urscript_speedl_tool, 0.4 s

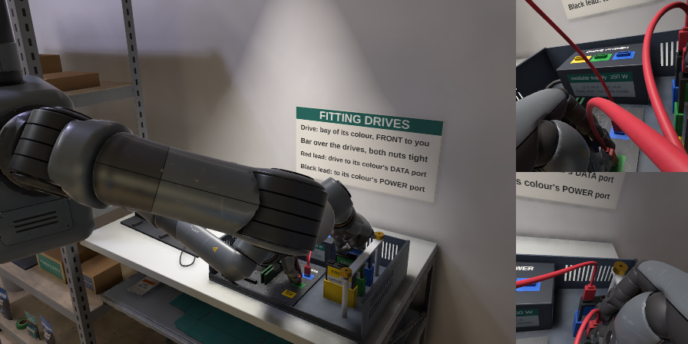R 184 510 886, -18 92 34, 90 2 43, 0, tips 16 41 123, 24 57 127, 6 44 120, -14 43 56. L 74 596 891, 39 92 5, -1 6 -100, 0, tips 16 -43 121, 24 -58 127, 6 -45 121, -14 -42 57. Base. Camera 636, -1 34 94, 100 3 0

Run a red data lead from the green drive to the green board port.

speedl(in_tool([0.010, 0.005, -0.017, 0.00, 0.00, 0.00]), a=5) # right
rq_move(255) # right
set_thumb([0.000, 0.000, 0.000]) # right
set_index([0.000, 0.000, 0.000]) # right
set_middle([0.000, 0.000, 0.000]) # right
set_ring([0.000, 0.000, 0.000]) # right
speedl(in_tool([0.010, -0.004, -0.016, 0.01, 0.00, 0.00]), a=5) # left
rq_move(255) # left
set_thumb([0.000, 0.000, 0.000]) # left
set_index([0.000, 0.000, 0.000]) # left
set_middle([0.000, 0.000, 0.000]) # left
set_ring([0.000, 0.000, 0.000]) # left
set_base([0.000, 0.000, 0.000])
